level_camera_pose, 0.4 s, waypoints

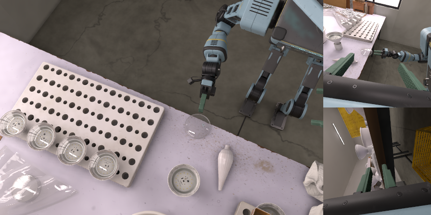R 83 1255 491, -27 2 -96, 0 100 2, 25. L 444 938 362, -88 37 30, 34 5 94, 110. Camera 1257, -7 93 37, 100 8 0
R521814373473502404500600502025 L611735341412537530534505594110

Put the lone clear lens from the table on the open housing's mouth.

R520814367473501404499600501022
